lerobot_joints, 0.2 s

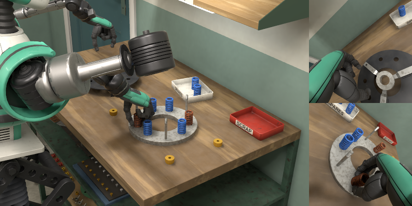R joints 123 39 -129 137 52 -77 121, 396 -118 36, -1 -1 -100, 96 -28 -1, 22, tips 15 26 125, 24 62 126, 6 64 126, -10 40 66, -21 39 60. L joints 53 72 -35 125 60 -80 45, 487 274 146, 1 0 -100, -100 -1 -1, 33, tips 15 -13 124, 15 -80 125, 6 -44 75, -10 -40 67, -22 -39 60. Torso joints 239. Base. Camera -251 -1190 796, 48 73 -48, 83 -55 0
{"right_j1.pos": 122.9, "right_j2.pos": 38.9, "right_j3.pos": -129.1, "right_j4.pos": 137.1, "right_j5.pos": 52.3, "right_j6.pos": -77.2, "right_j7.pos": 121.2, "right_grip.pos": 23, "right_thumb_x.pos": 15.3, "right_thumb_y.pos": 25.9, "right_thumb_z.pos": 124.9, "right_index_x.pos": 24.0, "right_index_y.pos": 62.5, "right_index_z.pos": 126.3, "right_middle_x.pos": 6.2, "right_middle_y.pos": 63.6, "right_middle_z.pos": 125.8, "right_ring_x.pos": -10.2, "right_ring_y.pos": 39.8, "right_ring_z.pos": 66.0, "right_little_x.pos": -20.9, "right_little_y.pos": 39.3, "right_little_z.pos": 59.7, "left_j1.pos": 52.8, "left_j2.pos": 72.0, "left_j3.pos": -35.2, "left_j4.pos": 124.6, "left_j5.pos": 59.6, "left_j6.pos": -79.8, "left_j7.pos": 44.7, "left_grip.pos": 35, "left_thumb_x.pos": 14.9, "left_thumb_y.pos": -13.5, "left_thumb_z.pos": 124.0, "left_index_x.pos": 14.9, "left_index_y.pos": -80.0, "left_index_z.pos": 125.5, "left_middle_x.pos": 6.2, "left_middle_y.pos": -43.6, "left_middle_z.pos": 74.7, "left_ring_x.pos": -9.7, "left_ring_y.pos": -40.2, "left_ring_z.pos": 66.6, "left_little_x.pos": -21.6, "left_little_y.pos": -39.2, "left_little_z.pos": 60.0, "t1.pos": 238.9, "forward.pos": 0.0, "left.pos": 0.0, "turn_left.pos": 0.0}

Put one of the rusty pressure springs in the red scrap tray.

{"right_j1.pos": 122.9, "right_j2.pos": 38.9, "right_j3.pos": -129.1, "right_j4.pos": 137.1, "right_j5.pos": 52.3, "right_j6.pos": -77.2, "right_j7.pos": 121.2, "right_grip.pos": 8, "right_thumb_x.pos": 15.3, "right_thumb_y.pos": 30.2, "right_thumb_z.pos": 123.4, "right_index_x.pos": 23.5, "right_index_y.pos": 58.6, "right_index_z.pos": 124.7, "right_middle_x.pos": 6.2, "right_middle_y.pos": 62.0, "right_middle_z.pos": 124.3, "right_ring_x.pos": -10.4, "right_ring_y.pos": 39.9, "right_ring_z.pos": 66.0, "right_little_x.pos": -21.0, "right_little_y.pos": 38.6, "right_little_z.pos": 59.5, "left_j1.pos": 52.9, "left_j2.pos": 72.0, "left_j3.pos": -35.2, "left_j4.pos": 124.6, "left_j5.pos": 59.6, "left_j6.pos": -79.8, "left_j7.pos": 44.7, "left_grip.pos": 35, "left_thumb_x.pos": 14.9, "left_thumb_y.pos": -12.7, "left_thumb_z.pos": 124.2, "left_index_x.pos": 14.6, "left_index_y.pos": -80.1, "left_index_z.pos": 125.5, "left_middle_x.pos": 7.0, "left_middle_y.pos": -43.7, "left_middle_z.pos": 74.3, "left_ring_x.pos": -9.9, "left_ring_y.pos": -40.5, "left_ring_z.pos": 65.9, "left_little_x.pos": -21.4, "left_little_y.pos": -39.2, "left_little_z.pos": 60.1, "t1.pos": 238.9, "forward.pos": 0.0, "left.pos": -0.1, "turn_left.pos": 0.0}
